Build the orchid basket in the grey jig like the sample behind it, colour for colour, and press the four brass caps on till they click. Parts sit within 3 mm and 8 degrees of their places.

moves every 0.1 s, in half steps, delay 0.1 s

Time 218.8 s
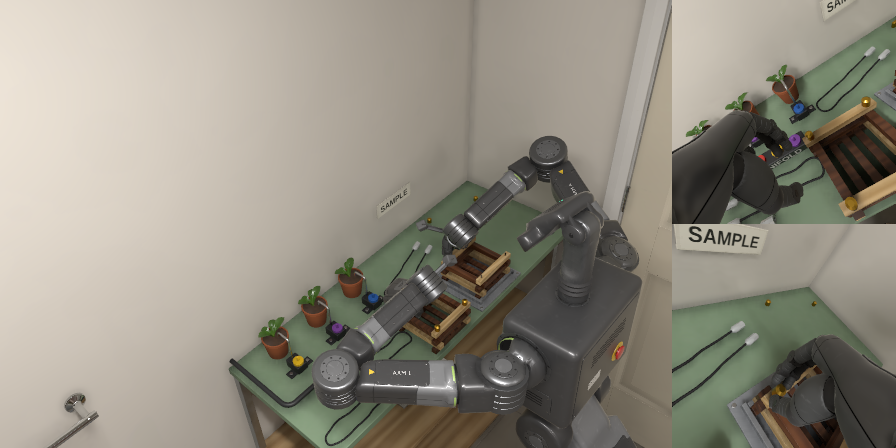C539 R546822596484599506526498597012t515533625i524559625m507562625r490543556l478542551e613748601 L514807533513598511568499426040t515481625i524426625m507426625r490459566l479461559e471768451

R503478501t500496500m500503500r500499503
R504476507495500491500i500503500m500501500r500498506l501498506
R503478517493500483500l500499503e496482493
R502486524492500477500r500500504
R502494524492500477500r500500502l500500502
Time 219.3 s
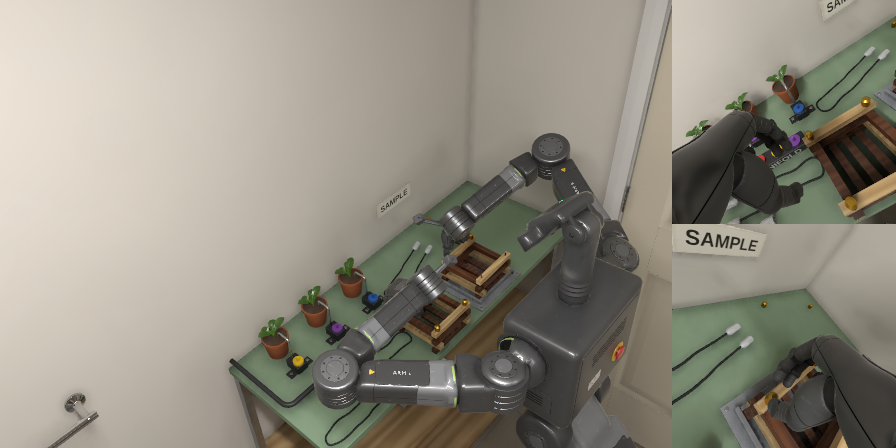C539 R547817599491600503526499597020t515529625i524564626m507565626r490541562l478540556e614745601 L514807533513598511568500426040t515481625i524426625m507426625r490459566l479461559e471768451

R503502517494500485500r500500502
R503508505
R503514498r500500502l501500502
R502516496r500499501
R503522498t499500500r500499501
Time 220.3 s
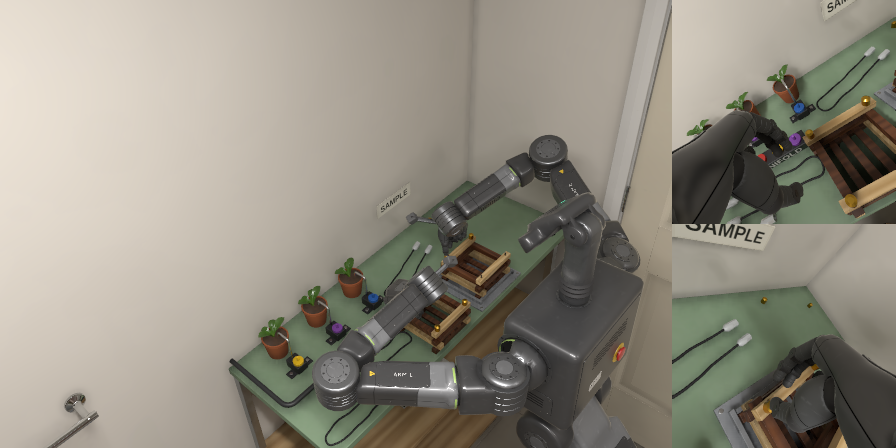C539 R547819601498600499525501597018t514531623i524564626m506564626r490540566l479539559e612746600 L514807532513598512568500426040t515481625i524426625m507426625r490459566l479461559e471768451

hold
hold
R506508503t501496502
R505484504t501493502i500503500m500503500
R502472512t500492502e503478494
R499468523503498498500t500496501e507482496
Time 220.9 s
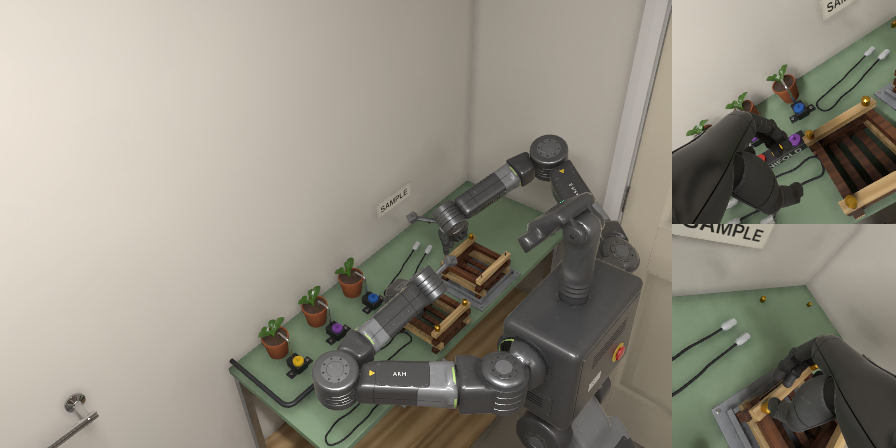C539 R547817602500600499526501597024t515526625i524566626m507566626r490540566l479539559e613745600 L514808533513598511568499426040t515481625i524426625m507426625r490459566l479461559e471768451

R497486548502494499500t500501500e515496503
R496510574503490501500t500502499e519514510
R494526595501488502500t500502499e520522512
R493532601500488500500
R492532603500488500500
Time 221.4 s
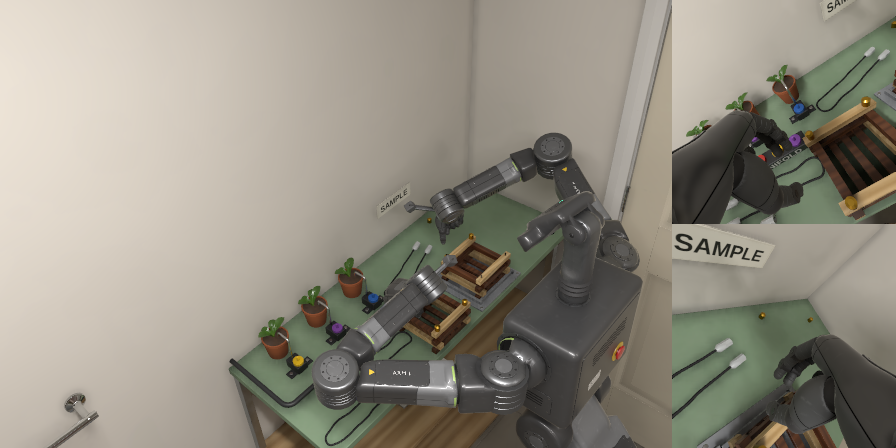C539 R546818618500600500519500598026t515526625i524567626m507567626r490540566l479539559e616747602 L514807533513598511568500426040t515481625i524426625m507426625r490459566l479461559e471768451

R491530602501488502500
R491530602501488502500
R493530601503488501500e491530505
R493530601503488501500e481532504
R491530602501488502500e478532501
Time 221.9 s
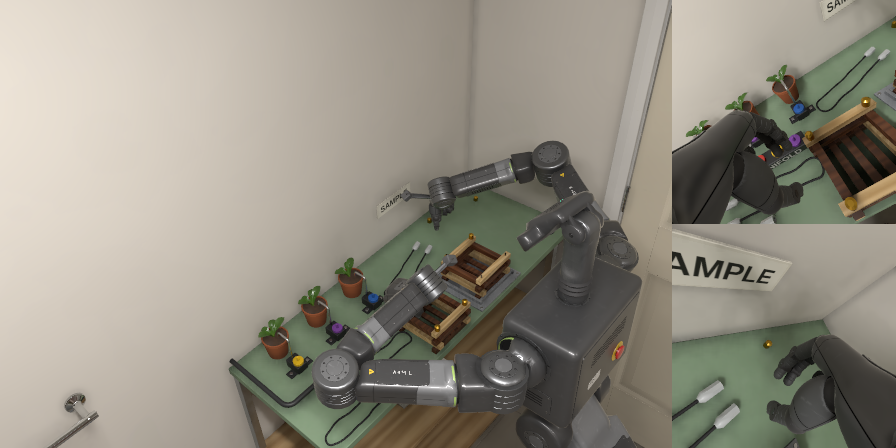C539 R544826641501600499510501599026t515526625i524567626m507567626r490540566l479539559e616754603 L514807533513598511568500426040t515481625i524426625m507426625r490459566l479461559e471768451

R491530597501488502500
R490526588501490502500
R493520566501492502500
R495512544
R497504523
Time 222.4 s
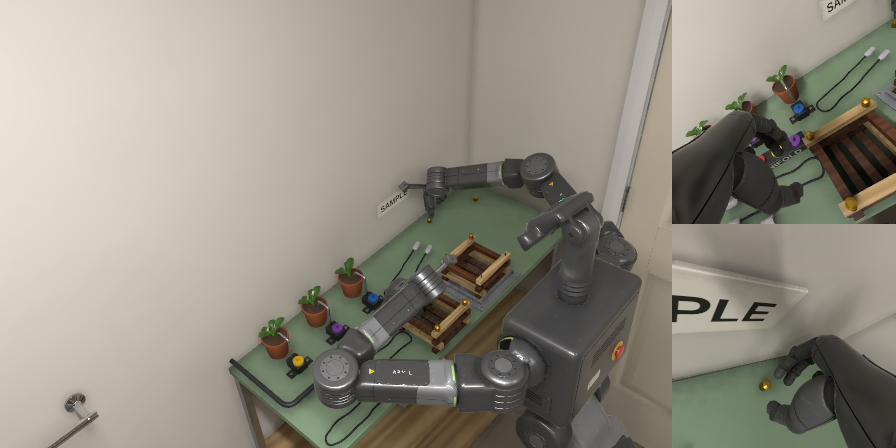C539 R542833665501600499500501600026t515526625i524567626m507567626r490540566l479539559e609764603 L514807533513598511568500426040t515481625i524426625m507426625r490459566l479461559e471768451

R499500507503498501500
hold
hold
hold
R499498498
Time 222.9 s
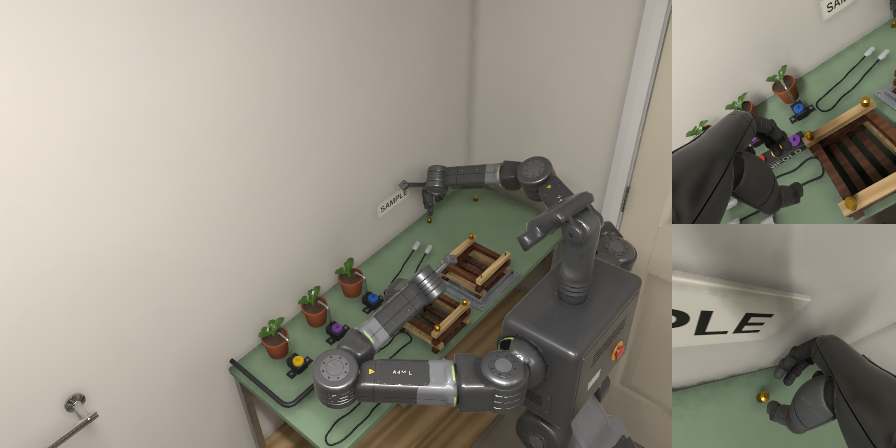C539 R542834667500600500499500600026t515526625i524567626m507567626r490540566l479539559e608764603 L514807533513598511568500426040t515481625i524426625m507426625r490459566l479461559e471768451

hold
R497508495
R499518494498502501500
R499530494
R501532497t500503500i500496500m500496500
R499530498t500505500i500494500m500494500
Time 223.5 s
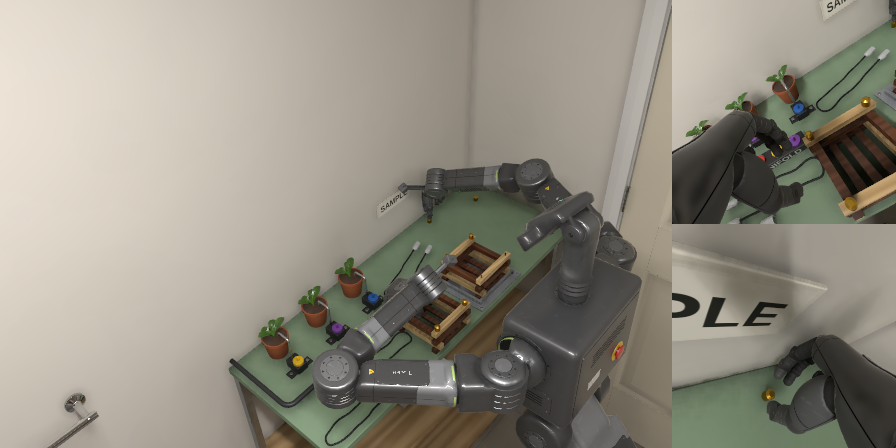C539 R541837666500600499500501600026t515526625i524567626m507567626r490540566l479539559e607766603 L514807533513598511568500426040t515481625i524426625m507426625r490459566l479461559e471768451

R501526497t499505500i500494500m500494500
R501516497t499505500i500494500m500494500
R501508497t500505500i500494500m500494500
R501502497t500505500i500494500m500494500
R501500497t500500499i500493500m500499500
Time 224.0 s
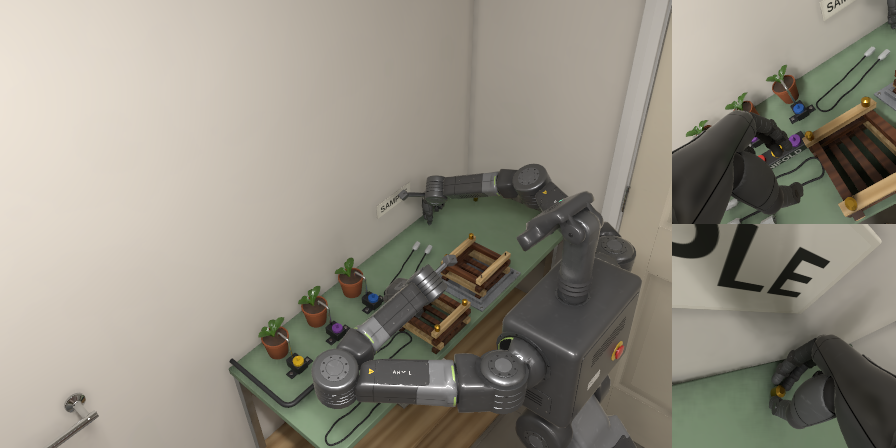C539 R541844666500600499500501600010t515533625i524558626m507558626r490540566l479539559e606770602 L514807533513598511568500426040t515481625i524426625m507426625r490459566l479461559e471768451

Ri500493500m500500499
Rt500506499i499497499m500496498
Rt501512497i498498498m499494497r500500497l500500498
Ri499500498m499494498
R501496497t501510497r500500497l501500497
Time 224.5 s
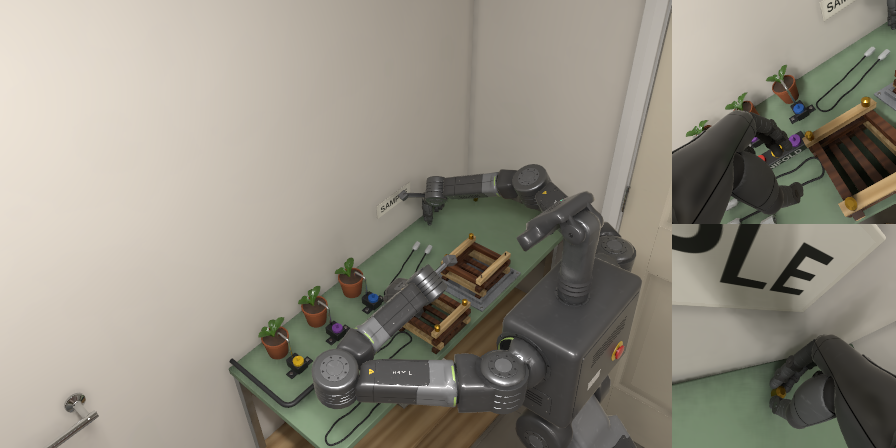C539 R541844666500600499500501600007t515533625i524554626m507557626r490540565l479540559e606770602 L514807533513598511568500426040t515481625i524426625m507426625r490459566l479461559e471768451

R501484497t501508498i499497499r500500497
R502468499t500507498l500500498
R502444499r500500497l500500498e507466501
R501422497l500500498e509454500
R510408485500504500500r500501498l500501498
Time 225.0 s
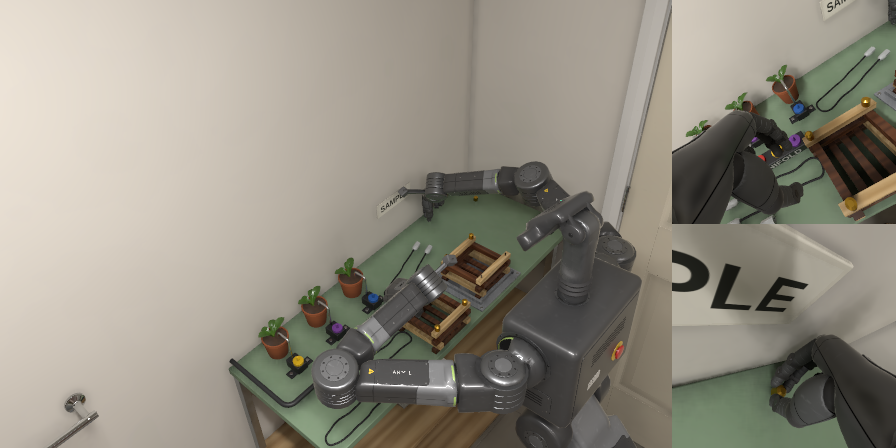C539 R541839666500600499500501600006t516535624i524555626m506557626r490540561l479540555e607767603 L514807533513598511568499426040t515481625i524426625m507426625r490459566l479461559e471768451

R528414461500512500500m500495498
R546432435500520500500t499507498
R558454416500526500500t499508498r500501499
R565472408500530500500i499496499m500494498l500501499e558460502
R566478405499532498500t500509497i499496498r500501498
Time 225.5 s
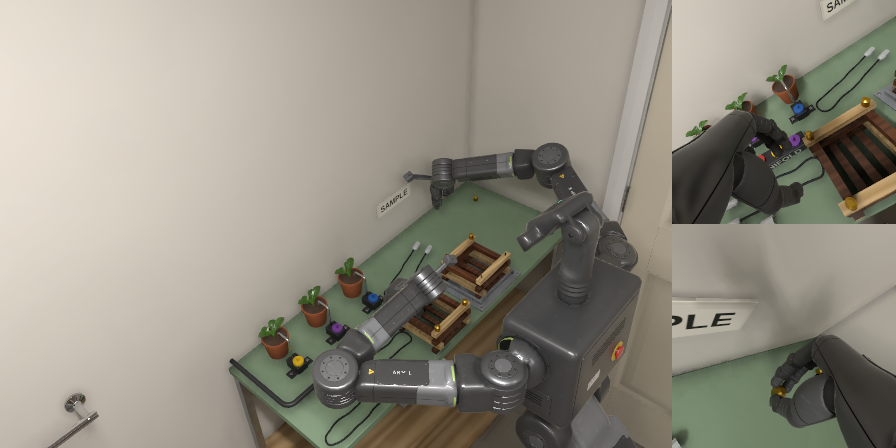C539 R548821655499600500512500599006t515534624i524555626m506557626r490541559l478541553e619754604 L514807533513598511568500426040t515481625i524426625m507426625r490459566l479461559e471768451

R565478404499532498500l500501498
R565478404497530499500m500494497r499501498
R565478404497530499500e541478495
R567478403497532499500
R567478403499532498500
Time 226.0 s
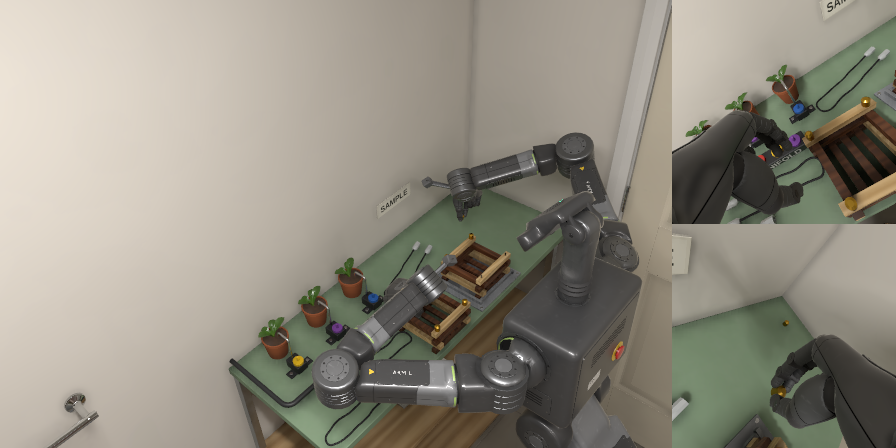C539 R566815630499600500539501592006t515534624i523554625m506557626r490542556l478542551e634746603 L514807533513598511568499426040t515481625i524426625m507426625r490459566l479461559e471767451

R567480403499532498500
R566478405499532498500e527488494
R566480405496532498500e524486493
R562486407496530498500
R556500416499526498500
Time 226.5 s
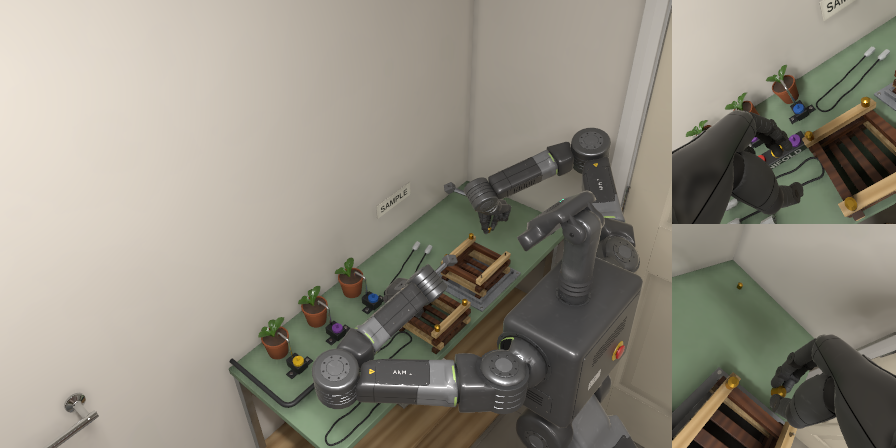C539 R580811609499600500560501580006t515534624i523554625m506557626r490542556l478542551e640744602 L514807533513598511568499426040t515481625i524426625m507426625r490459566l479461559e471768451

R541516438499520498500t499509498i500497499
R522532467
R507532489
Rt499507498i499499500
Rr500500501l501499501
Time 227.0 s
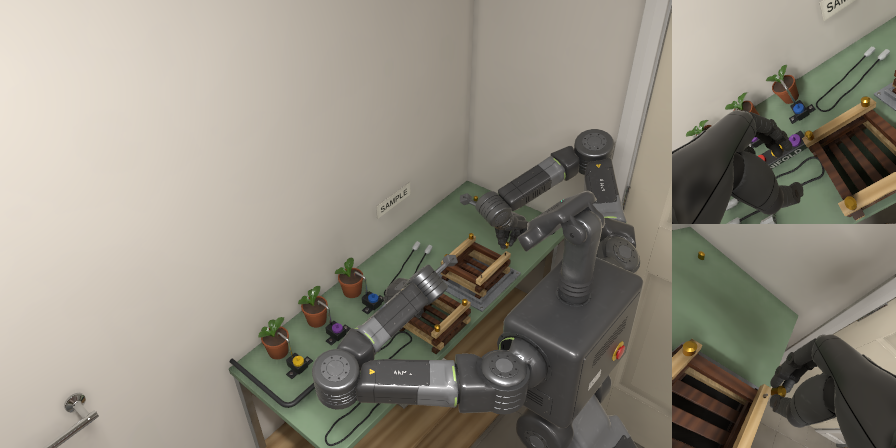C539 R589815597500600499571501571006t515534625i524554625m506557626r490542556l478542551e641746602 L514807533513598511568500426040t515481625i524426625m507426625r490459566l479461559e471768451

R501498497
Rr500500502
R499500498499500498500
R495506503491500492500
R491512505485500486500
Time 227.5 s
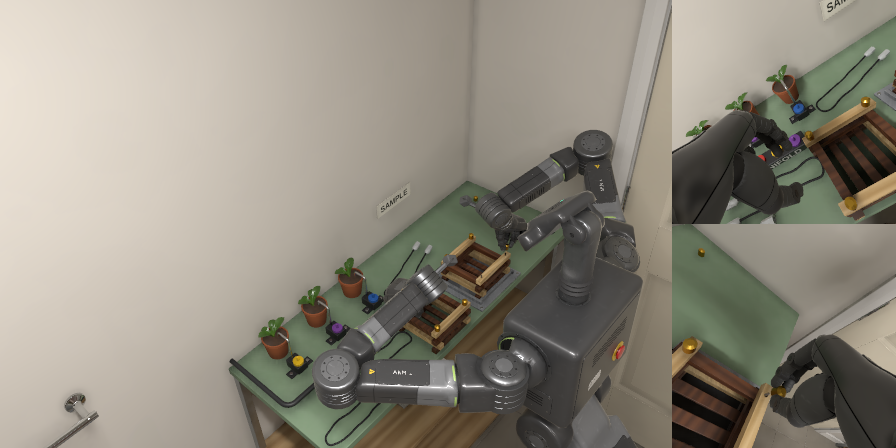C539 R589816597500600499571501571007t515534625i523555625m506557626r490542558l479541552e641747603 L514807533513598511568500426040t515481625i524426625m507426625r490459566l479461559e471768451

R493514504486500487500
R498512501
R503510498499500498500
R507510496
R505510497
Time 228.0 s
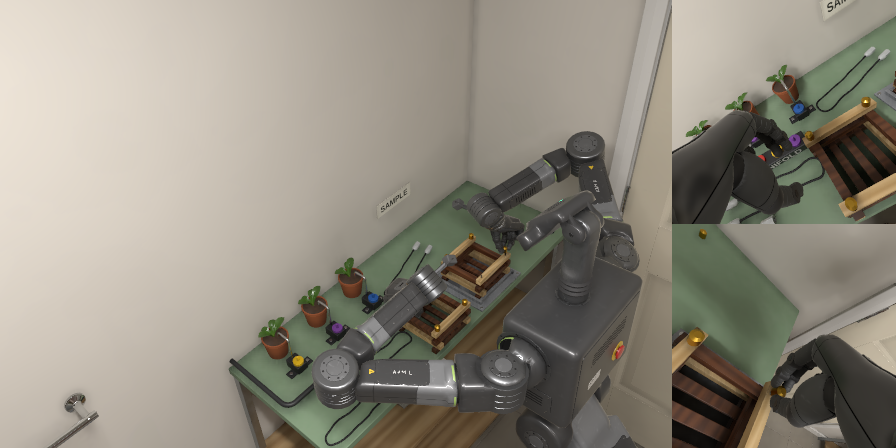C539 R588819597508599491571501571007t515534625i523555625m506557626r490542558l479541552e637748603 L514807533513598511568499426040t515481625i524426625m507426625r490459566l479461559e471768451

R502508499
R500504500
R499502498
hold
hold
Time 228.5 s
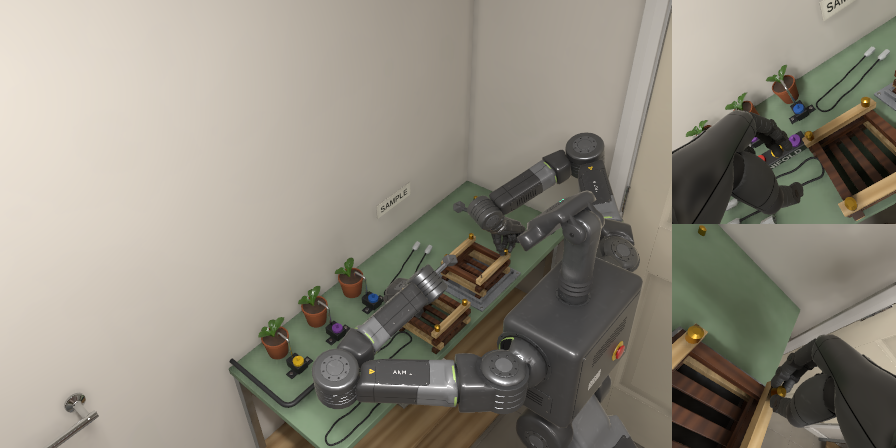C539 R588821597508599491571501571007t515534625i523555625m506557626r490542558l479541552e637749604 L514807533513598511568500426040t515481625i524426625m507426625r490459566l479461559e471768451

hold
hold
hold
R498496497
hold
hold
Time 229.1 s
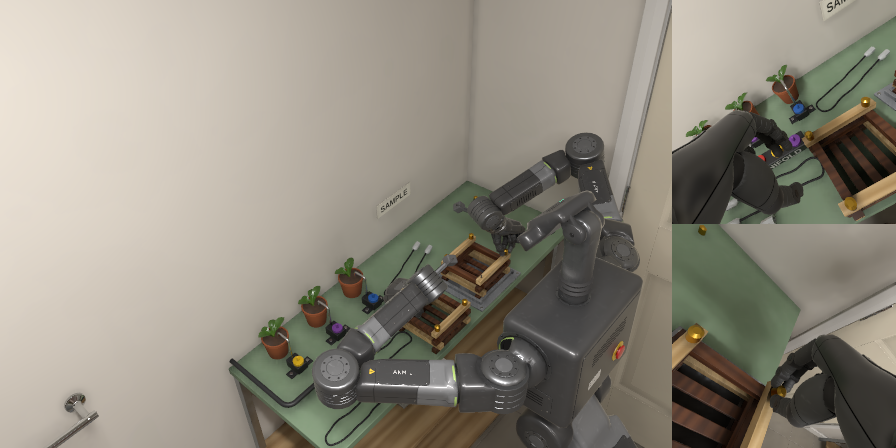C539 R588821597508599491571501571007t515534625i523555625m506557626r490542558l479541552e637749604 L514807533513598511568500426040t515481625i524426625m507426625r490459566l479461559e471768451

hold
R499500498t500504499i500499500m500497499
Rt501500500i500499500m500499500
Rt500499500i500501500m500501500
Rt500498500i500502500m500502500
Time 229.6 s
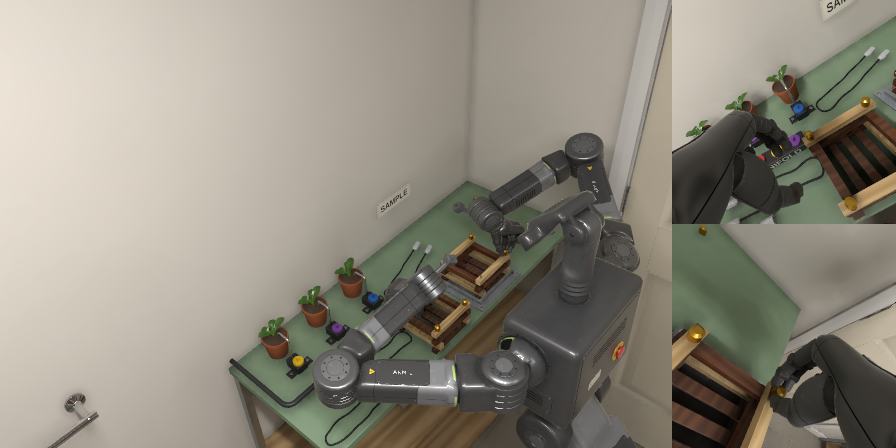C539 R588821597508599491571501571007t515534625i524555626m506558626r490542558l479541552e637749604 L514807533513598511568500426040t515481625i524426625m507426625r490459566l479461559e471768451

Rt500498500i500503500
R502496499t500497500i500503500m500503500
R502488499t500496500i500507500m500506499r500499502l500499502e502488496
R503478498501500502500t500498500m500505499r500498503l500499504
R508474502505500504500m500502499r500499503l500499503
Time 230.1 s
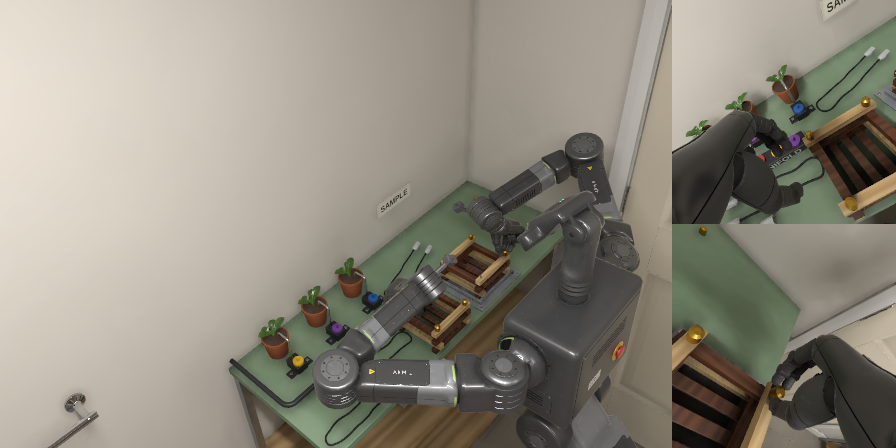C539 R588820597508599491571501571018t515529625i524561626m506564626r490542559l478540553e637748603 L514807533513598511568499426040t515481625i524426625m507426625r490459566l479461559e471768451

R516478507509500508500
R520486512513500511500r500500502l500500502
R520496512513500511500r500500502
R513504507r500500502
R505510502504500502500r500500502l501500502
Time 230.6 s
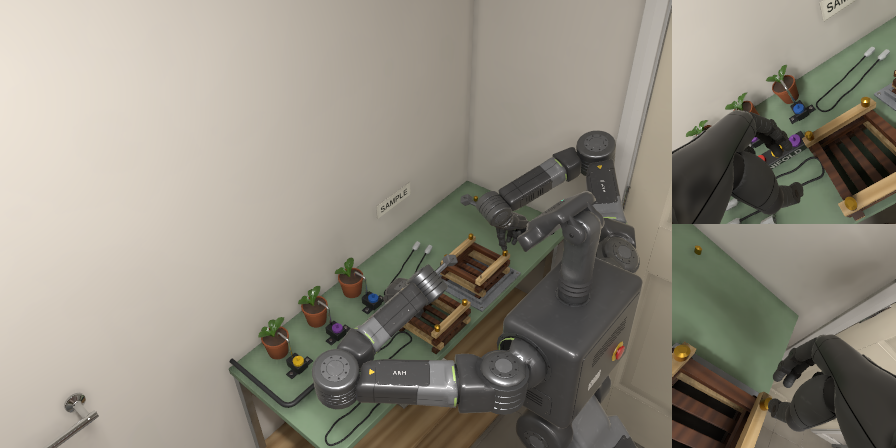C539 R592817600500600499571500571020t515529625i524564626m506564625r490541563l478540557e645748602 L514807533513598511568500426040t515481625i524426625m507426625r490459566l479461559e471768451

R499514498r500500502
R499516498
R502522499t501500500r500499501l500500501
R503526501r500499501
R504530500
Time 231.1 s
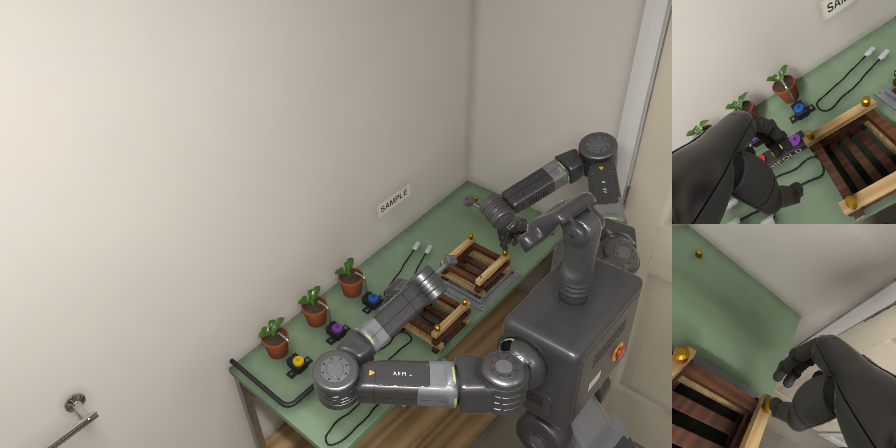C539 R591819600499600500570500571018t514531624i524564626m506564625r490541565l479539559e645749602 L514807533513598512568500426040t515481625i524426625m507426625r490459566l479461559e471768451

R504530502t502497501
hold
R505530504t502495502
Rt502494502
hold
Rt503493503
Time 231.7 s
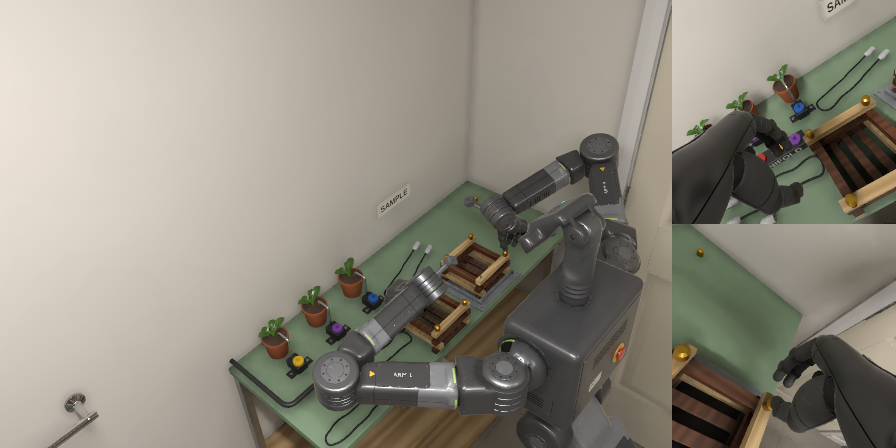C539 R591819600498600500570501571017t514532623i524564626m506564625r490540566l478539559e645750603 L514807532513598512568500426040t515481625i524426625m507426625r490459566l479461559e471768451

R504516502t503493503
R504492502t503492503
R502474508t503488503i500503500m500503500
R500464516501498497500e505478493
R496472537502490499500t499500499e515488494
R495496565502482499500t498504498e523502496
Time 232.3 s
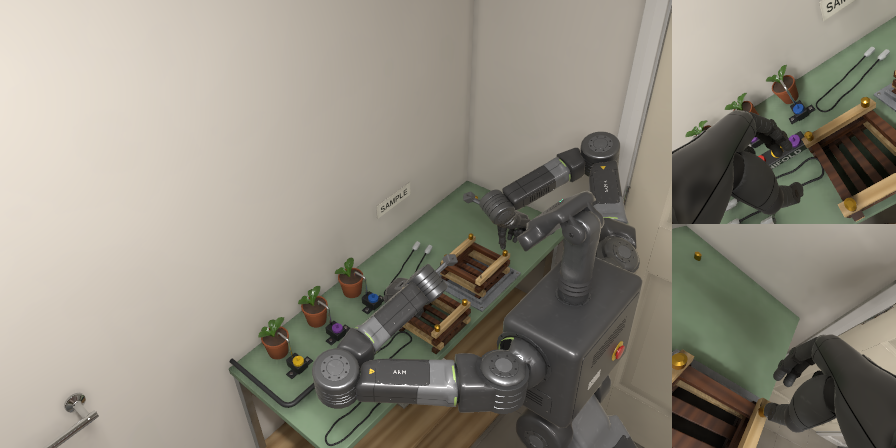C539 R592815602499600499570501571029t517522626i524566626m506567625r490540566l478539559e646748602 L514807534513599511568499426040t515481625i524426625m507426625r490459566l479461559e471768451

R494516591502478499500
R493522605500474500500t499502499
R490524609500472500500
R490522609503472501500
R489522607503472501500e509530504
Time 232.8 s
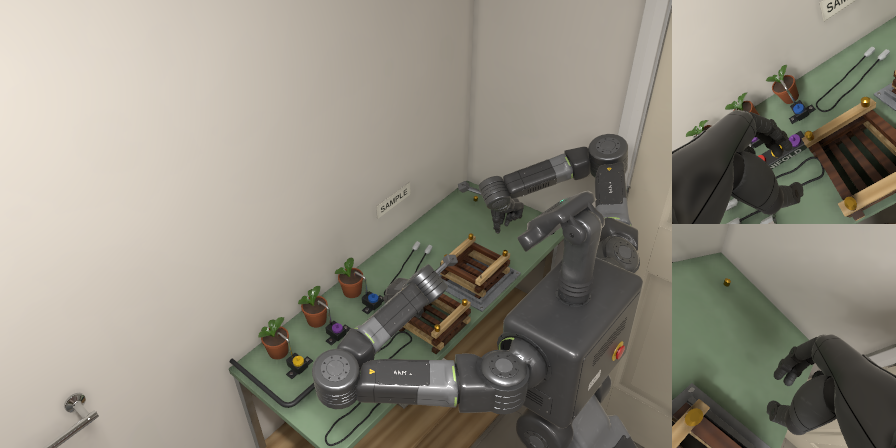C539 R590819626500600499554501584026t515526624i524567626m506567625r490540566l478539559e652752602 L514807533513599511568500426040t515481625i524426625m507426625r490459566l479461559e471768451

R491522606503472501500
R491522606501474502500
R492522608501474502500
R490522609503472501500
R489522607503472501500
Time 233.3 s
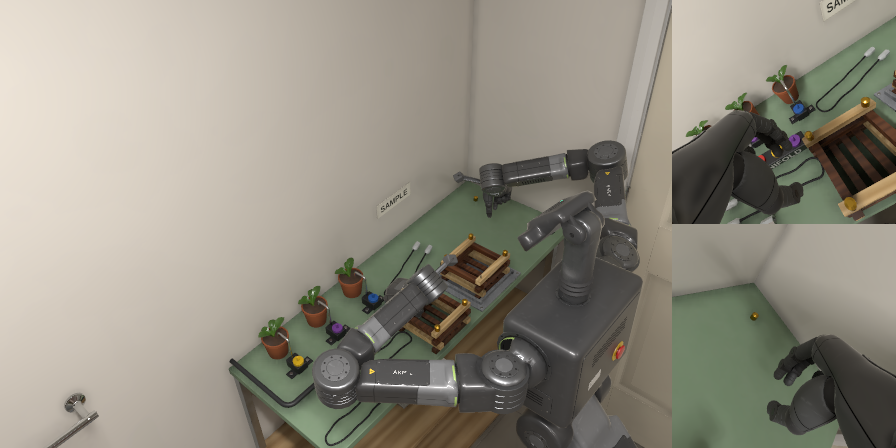C539 R588824650500600499535501594026t515526624i524567626m506567625r490540566l478539559e652756603 L514807533513599511568500426040t515481625i524426625m507426625r490459566l479461559e471768451

R488520605503472501500e462510510
R488522605501472502500
R488520605501474502500
R490518600501474502500
R490516584504478502500
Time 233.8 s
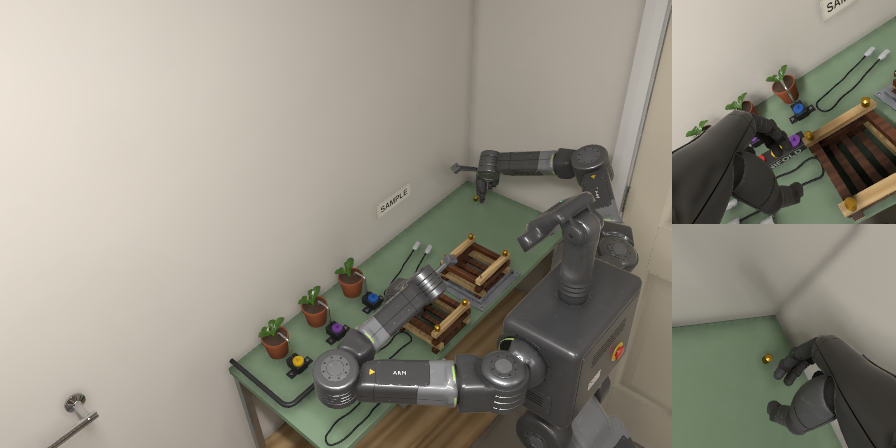C539 R585831679501600499510501599026t515526624i524567626m506567625r490540566l478539559e640762606 L514807533513599511568500426040t515481625i524426625m507426625r490459566l479461559e471768451

R493510561504484502500
R495504535503490501500
hold
hold
R499496498
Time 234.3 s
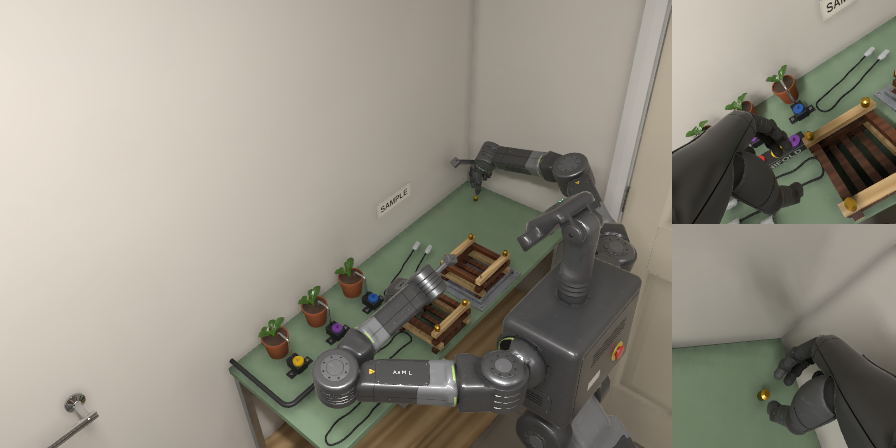C539 R584834691501600500500500600026t515526624i524567626m506567625r490540566l478539559e633766606 L514807533513599511568500426040t515481625i524426625m507426625r490459566l479461559e471768451

hold
hold
R498508497501500502500
R498520497
R498530497
R499532498t500502500i500496500m500497500
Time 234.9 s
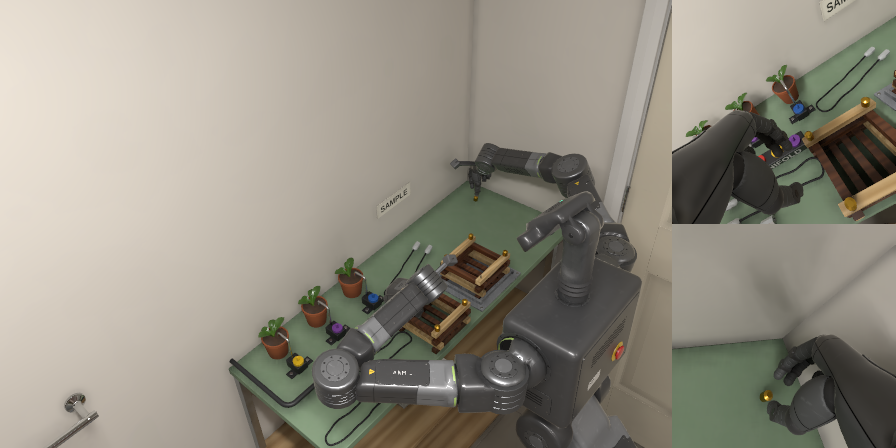C539 R584836691500600500500500600026t515526624i524567626m506567625r490540566l478539559e633767606 L514807533513599511568500426040t515481625i524426625m507426625r490459566l479461559e471768451

R499530498t500504500i500494500m500495500
R501526497i500494500m500495500
R498516497t500504500i500493499m500495500
R500508496t500503500i500493499m500495500
Rt499503500i500494500m500495500
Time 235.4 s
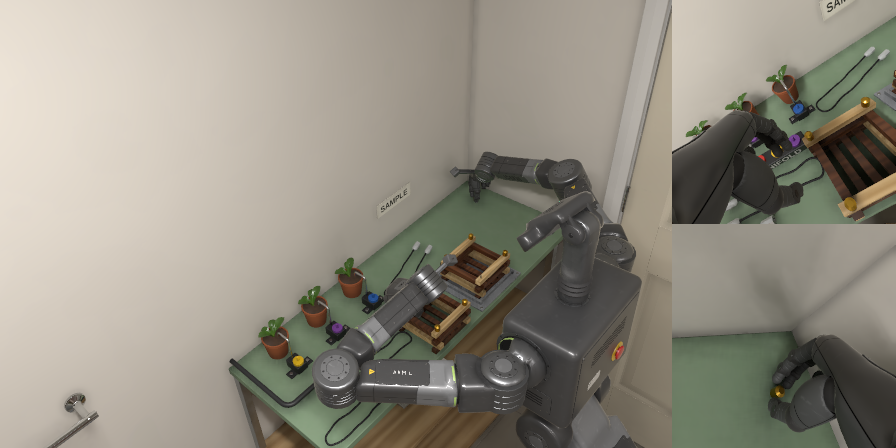C539 R584843691500600500500500600015t516530624i524560626m506562625r490540566l478539559e631771606 L514807533513599511568499426040t515481625i524426625m507426625r490459566l479461559e471768451

R501498497t499504500i500496500m500495500
Rt500504500i500495500m500495500
Rt500503499i499499499m500498499
Rt501507498i499498499m500497498r500501498l501500499
Rt501511496i499497498m500496497r500500497l501500497
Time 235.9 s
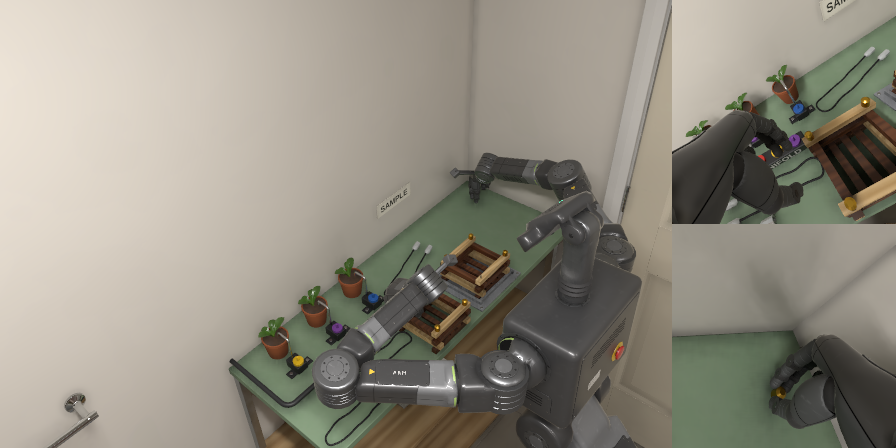C539 R584844691500600500500500600008t515532625i524553626m506557626r490540566l478539559e631772606 L514807533513599511568500426040t515481625i524426625m507426625r490459566l479461559e471768451

R501494497t501510497r500500497
R501484497i499495499m499494498r500500497l501500497e499486498
R501464497r500500497
R498438497t500508498r500500497l500500498
R501416493r500500497l500500498
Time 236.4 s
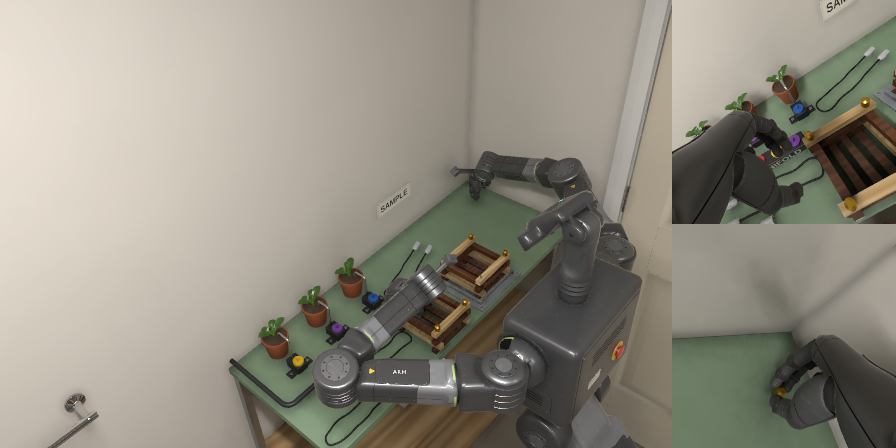C539 R584841691500600500500500600006t515534624i524553626m506557626r490540562l479540556e631769606 L514807534513599511568500426040t515481625i524426625m507426625r490459566l479461559e471767451

R497406474500502500500i499496498l500500498
R493418439500504500500m500495498r500501497l500501498
R489440407500506500500
R485462389500508500500e555460487
R482476379498508501500i499497499r500501499l500501499
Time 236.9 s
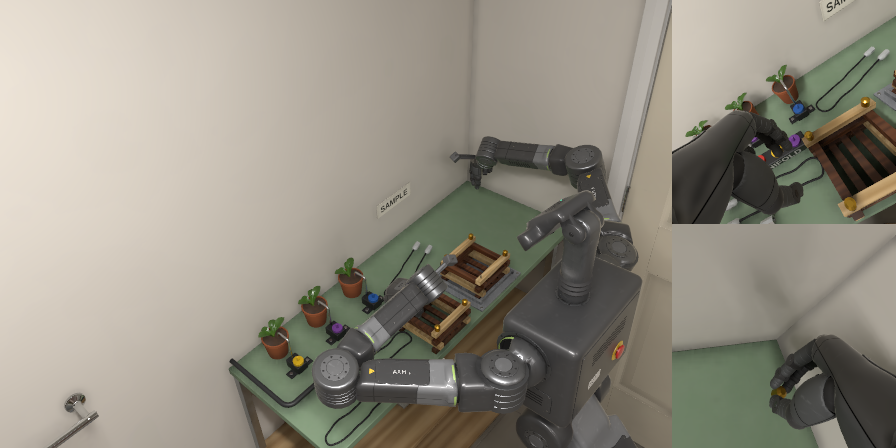C539 R582822679499600501503499600006t515533624i524553625m506557626r490541557l478541552e644757604 L514807533513598511568499426040t515481625i524426625m507426625r490459566l479461559e471768451

R483484376497508499500
R482484375497508499500
R483482376499508498500m500495497r500501499l500501499
R483482376499508498500e509484495
R483484376499508498500e496482498
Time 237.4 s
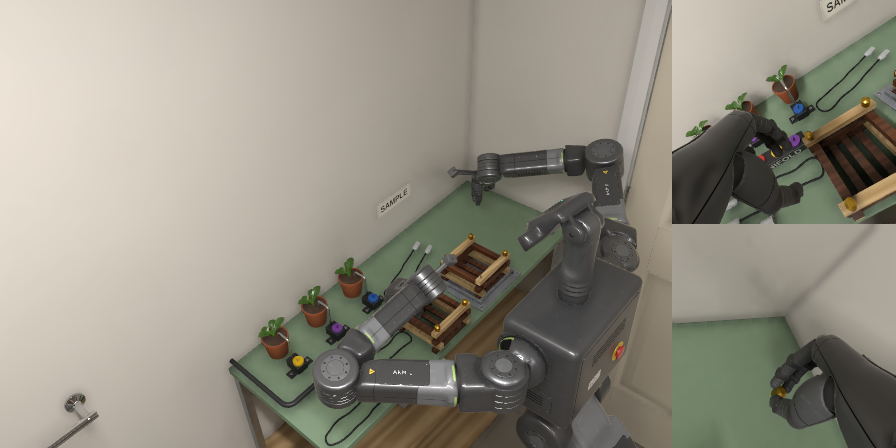C539 R578818652499600501509499600006t515534624i524553625m506557626r490542556l478542551e651754603 L514807533513599511568499426040t515481625i524426625m507426625r490459566l479461559e471768451

R482484375498508501500e487480498
R482484375498508501500e479482500
R483484376497508499500e466478501
R481482377499506498500
R483484376499506498500
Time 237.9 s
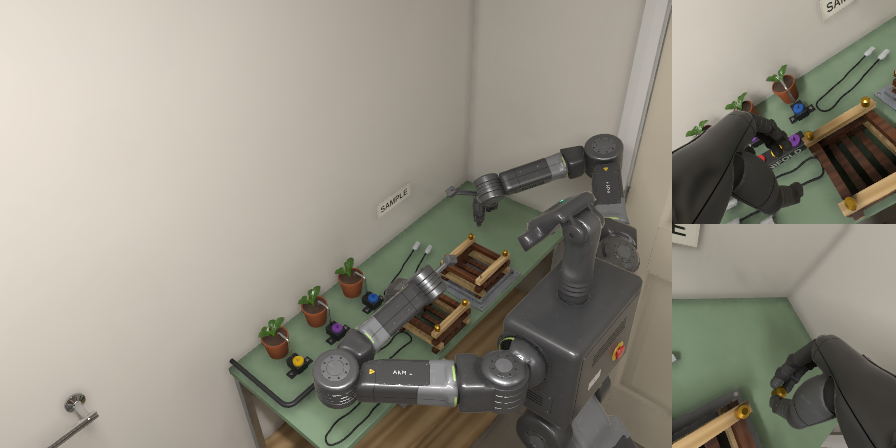C539 R574814619499600501517499599006t515534624i524553625m506557625r490542556l478542551e645748602 L514807533513599511568500426040t515481625i524426625m507426625r490459566l479461559e471768451

R483484376497508499500
R482484375497508499500e422468496
R480484376497508499500e412462490
R480490380499508498500e402454482
R484502390499508498500e403452474
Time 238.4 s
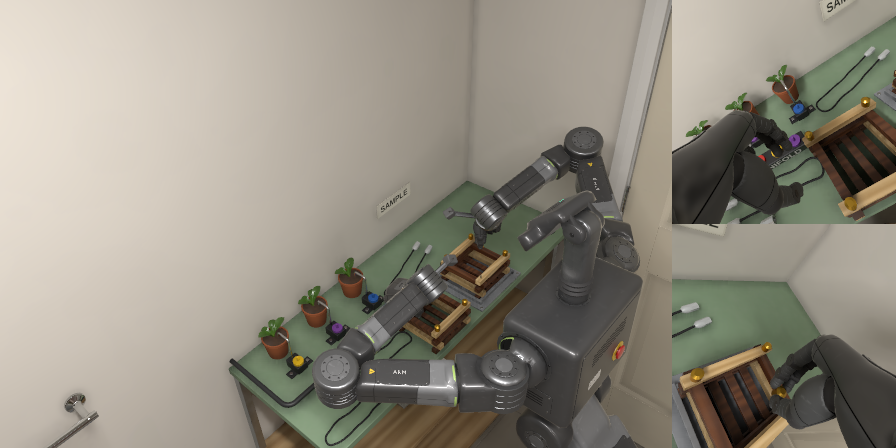C539 R570810592499600501522499598006t515534624i524553625m506557625r490542556l478542551e632742602 L514807533513599511568500426040t515481625i524426625m507426625r490459566l479461559e471767451

R489518416e418470477
R494534453
R499534482
R501520497
hold
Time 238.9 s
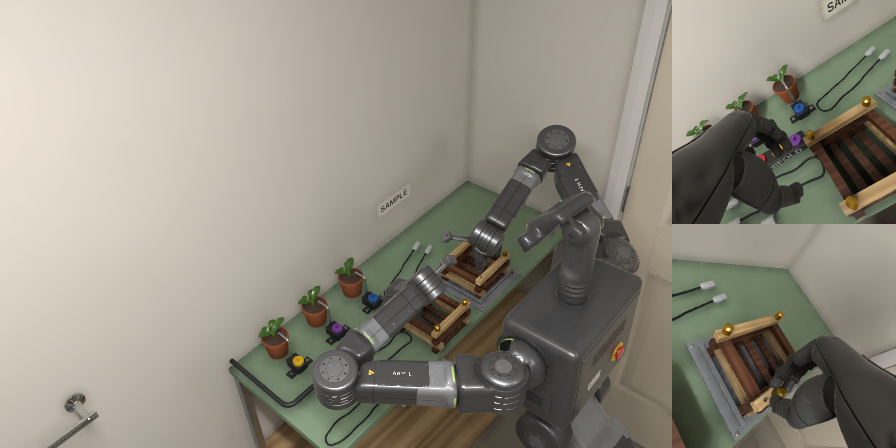C539 R567815576500600501525499597006t515534624i524553625m506557625r490542556l478542551e614738598 L514807533513598511568500426040t515481625i524426625m507426625r490459566l479461559e471768451

hold
hold
R502506495502500503500
R501512493506500506500
R501516493
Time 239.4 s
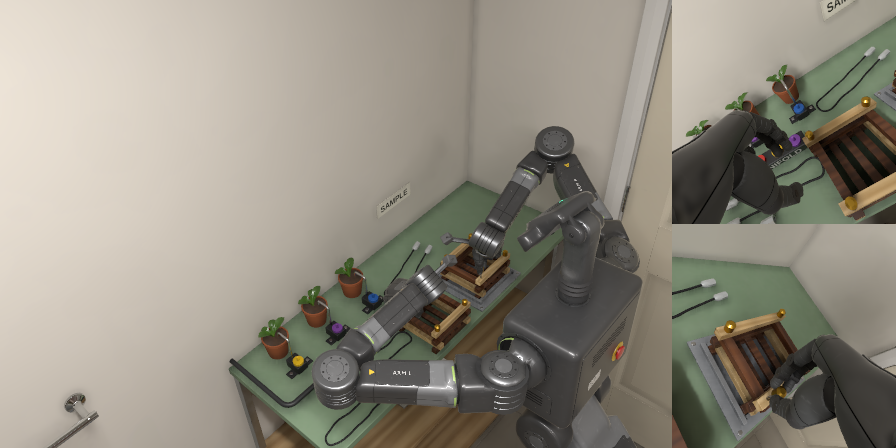C539 R567817575498600502525498597006t515534624i524553625m506557625r490542556l478542551e613739598 L514807533513598511568500426040t515481625i524426625m507426625r490459566l479461559e471768451

R501514497504500502500
R504512500
R506510503
R505510502
R502510499
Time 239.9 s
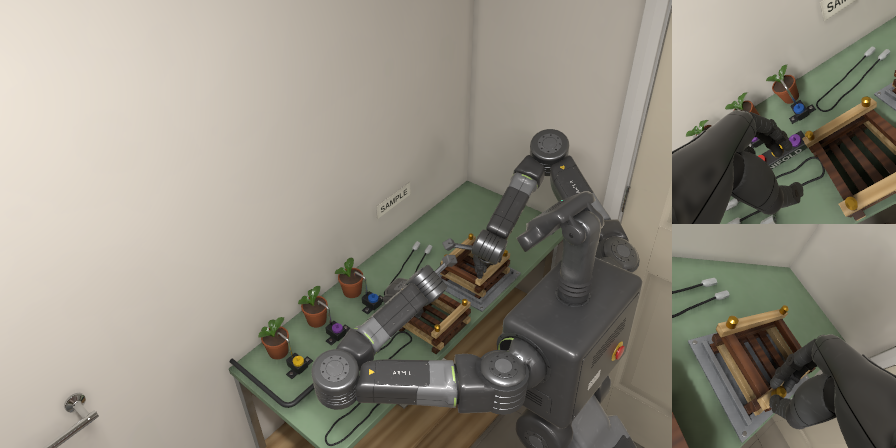C539 R567820575497600504525497597006t515534624i524553625m506557625r490542556l478542551e612741598 L514807533513598511568500426040t515481625i524426625m507426625r490459566l479461559e471768451

hold
hold
hold
hold
hold
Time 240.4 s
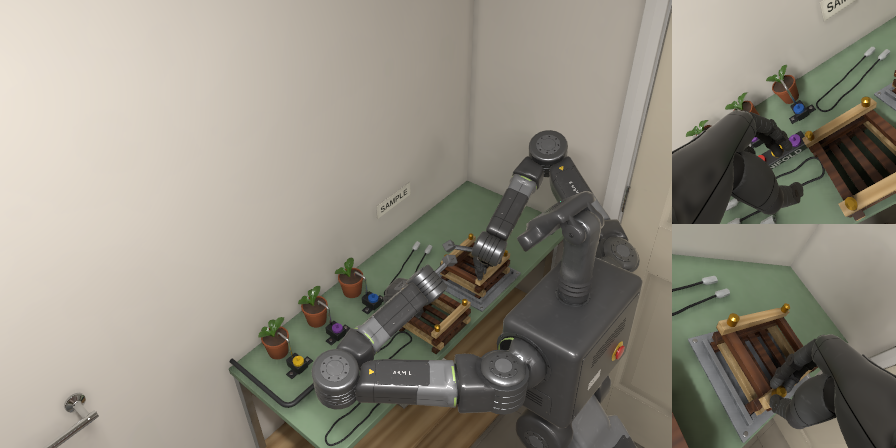C539 R567821575497600504525497597006t515534624i524554625m506557625r490542556l478542551e611742599 L514807533513598511568500426040t515481625i524426625m507426625r490459566l479461559e471768451

Rt500504499i500498499m500497499
R502500499t499500500i500499500m500499500
Rt500499500i500501500m500501500
Rt500498500i500502500m500502500
Rt500498500i500503500m500502500
R502494499t500497500i500503500m500503500
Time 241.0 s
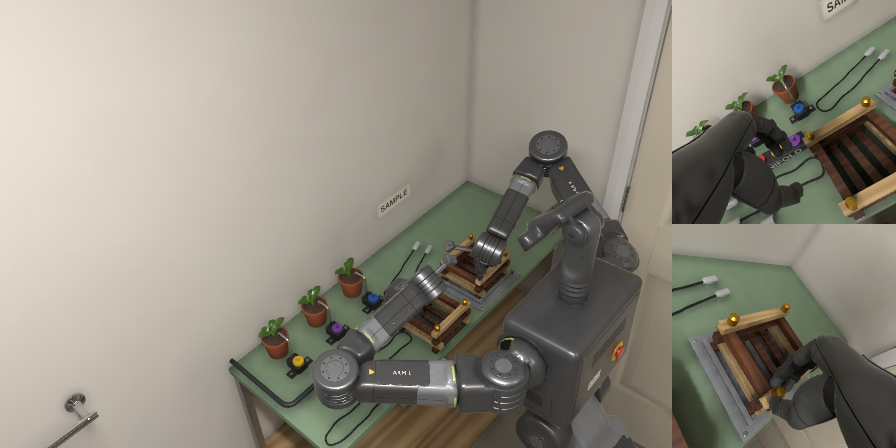C539 R567822575497600504525497597009t515532624i524555625m506559626r490542556l478542551e611742599 L514807533513598511568500426040t515481625i524426625m507426625r490459566l479461559e471768451

R502486499t500496500i500509500m500505500r500500503l501498502
R502480499t500498500r500499503l500499502
R504476507499500498500t501500500r500498507l500499504
R506478515495500496500t500501500l500499503
R507486521494500497500l501498504
